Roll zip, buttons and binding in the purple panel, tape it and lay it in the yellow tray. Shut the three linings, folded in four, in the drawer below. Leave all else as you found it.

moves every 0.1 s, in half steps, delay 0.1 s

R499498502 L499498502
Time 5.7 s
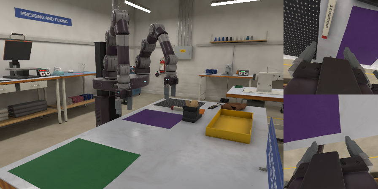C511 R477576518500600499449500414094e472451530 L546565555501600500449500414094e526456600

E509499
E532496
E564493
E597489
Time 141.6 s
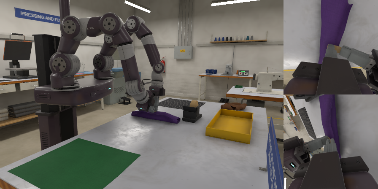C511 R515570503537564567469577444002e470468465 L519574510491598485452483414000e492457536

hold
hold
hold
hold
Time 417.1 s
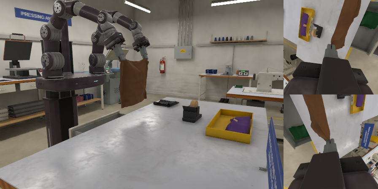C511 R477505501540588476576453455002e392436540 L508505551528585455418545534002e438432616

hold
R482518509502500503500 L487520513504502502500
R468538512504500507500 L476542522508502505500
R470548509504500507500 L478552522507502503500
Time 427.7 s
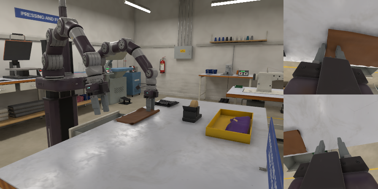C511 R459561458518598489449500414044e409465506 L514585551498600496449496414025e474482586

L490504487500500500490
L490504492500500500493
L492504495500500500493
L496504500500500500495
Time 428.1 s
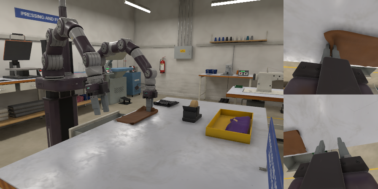C511 R459561458518598489448500414044e409465506 L513585548498600496448496414011e473482585

L497504502501500502495
L497504502501500502495
hold
hold
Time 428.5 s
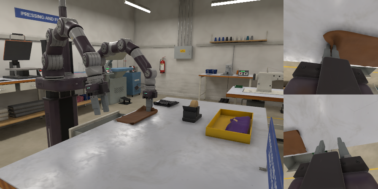C511 R459561458518598489448500414044e409465506 L513585548498600496448496414008e473482585

L493486497500500500500
L489468490501500497500
L485454479502500496500
L477450469504500495500
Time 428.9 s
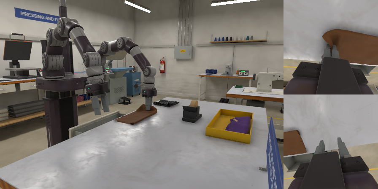C511 R459561458518598490448500414044e409465506 L511581546499600497448497414008e471480584

L471446459504500495500
L470448455505500492500
L481468472
L493490492
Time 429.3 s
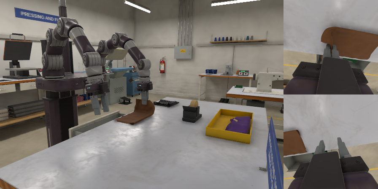C511 R459561458518598490448500414044e409465506 L506570537504600500448502415008e465474580

hold
hold
hold
hold
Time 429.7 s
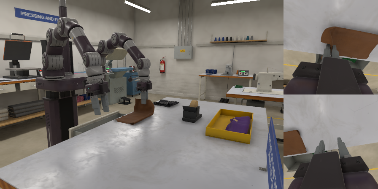C511 R459561458518598490448500414044e409465506 L506570537504600500448502415008e464473580

L498498504
L499498510 B502499499
L499498517500498500500 B504497498
L498500520 B506496496
L496500524 B507495495
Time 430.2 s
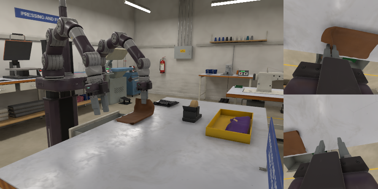C511 R459561457518598489448500415044e409465505 L506570537504600500448502414008e464472579

L495498531500498500500 B509493495
L494498536500496500500 B510492494
L494498539 B511492493
L494498539500498500500 B511492493
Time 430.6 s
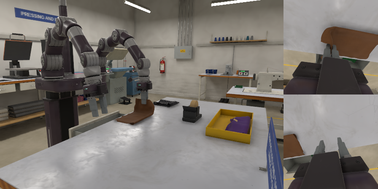C511 R458561450517598489447500415044e410465500 L506570537504600500448502414008e466469577

L494498542500496500500 B512491493
L493498545 B512490492
L492498543503496501500 B512491492
L493498540 B512492493
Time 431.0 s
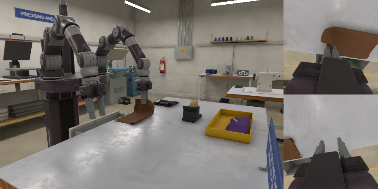C511 R457561442517598489445500417044e410465493 L506570537504600500448502415008e467464573

L495498539500498500500 B511492493
L496498537500498500500 B510492494
L496498529500498500500 B509493495
L495498525500498500500 B507495495
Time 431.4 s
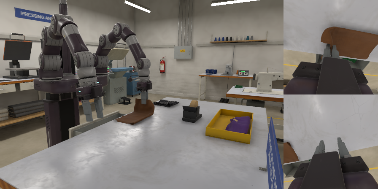C511 R456561435517598488443500418044e410465487 L506570536504600500448502415008e469461570

L496498519500498500500 B505496496
L497498517 B503497498
B502499499
hold
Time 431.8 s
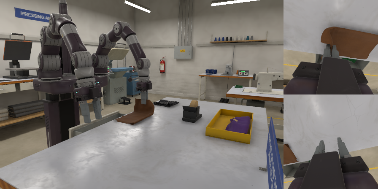C511 R455561432517598488442500418044e409465484 L506570536504600500448502415008e470459568

hold
hold
hold
L481480477502500496500
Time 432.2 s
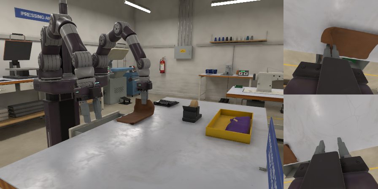C511 R456561432517598488442500418044e410465483 L506570536504600500448502415008e470459568

L465466451506498491500
L460468440507498490500
L460480440506500491500
L462492439507502493500
